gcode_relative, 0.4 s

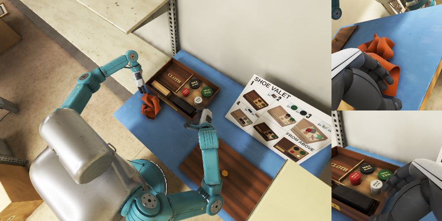R 536 -159 182, 0 56 -83, 100 -1 0, 47, tips 15 16 125, 21 78 125, 4 78 126. L 548 255 37, 0 0 -100, 52 85 0, 27, tips 15 -26 124, 21 -68 125, 4 -68 125. Base. Camera 249 -313 987, 26 33 -91, 61 -78 -11

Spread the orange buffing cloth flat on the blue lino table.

T1 G91 G1 X0.0 Y0.0 Z0.0 A0.0 B0.0 C0.0 S46.7
T2 G91 G1 X-4.6 Y-17.3 Z-14.4 A0.0 B0.0 C0.0 S27.9
